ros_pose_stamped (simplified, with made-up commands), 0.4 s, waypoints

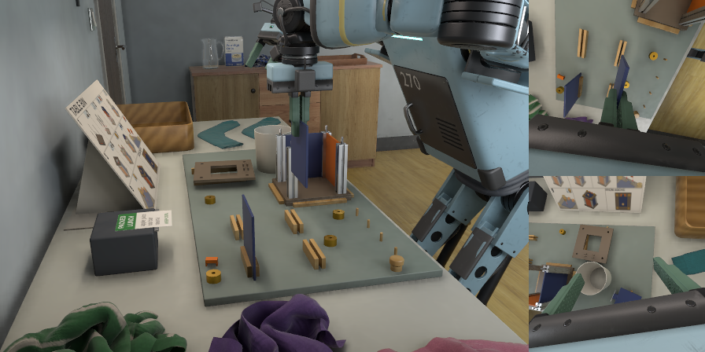R 446 -304 291, 54 17 -83, 29 -96 0, 110. L 473 233 230, 0 0 -100, -100 -2 0, 3. Base. Camera 705 1114 449, -17 -93 -32, -98 19 -2
right_pose: {position: {x: 0.4465, y: -0.3036, z: 0.2910}, orientation: {x: -0.945, y: -0.142, z: -0.290, w: 0.044}}
right_gripper: {position: 0.1100}
left_pose: {position: {x: 0.4725, y: 0.2331, z: 0.2299}, orientation: {x: -0.714, y: 0.700, z: -0.001, w: 0.002}}
left_gripper: {position: 0.0034}
base: {forward: 0.0000, left: 0.0000, turn_left: 0.000}

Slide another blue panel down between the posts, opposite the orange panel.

right_pose: {position: {x: 0.4460, y: -0.3037, z: 0.2907}, orientation: {x: -0.945, y: -0.143, z: -0.290, w: 0.044}}
left_pose: {position: {x: 0.4553, y: 0.1009, z: 0.2837}, orientation: {x: -0.711, y: 0.703, z: -0.001, w: 0.000}}
left_gripper: {position: 0.0004}
base: {forward: -0.0002, left: -0.0001, turn_left: 0.000}
